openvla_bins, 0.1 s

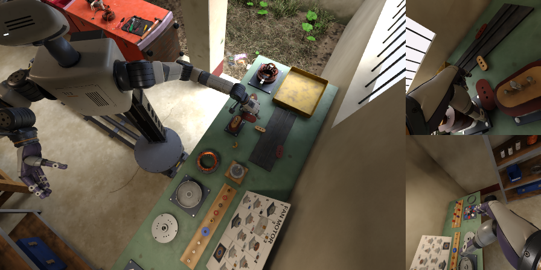R -486 148 600, 79 58 19, -60 80 5, 96, tips 15 -12 123, 21 106 124, 4 106 125, -13 107 122, -28 104 102. L 295 -131 1151, 14 20 97, -86 -45 22, 73, tips 15 13 123, 16 -106 124, 6 -44 75, -10 -40 70, -22 -38 63. Base. Camera 1082, -5 -38 -92

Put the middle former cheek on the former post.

128 128 128 128 128 128 255 128 128 128 128 128 128 128 128 128 128 128 128 128 128 128 128 129 129 128 128 128 192 128 128 128 128 128 128 128 128 128 128 128 126 128 128 128 128 128 128
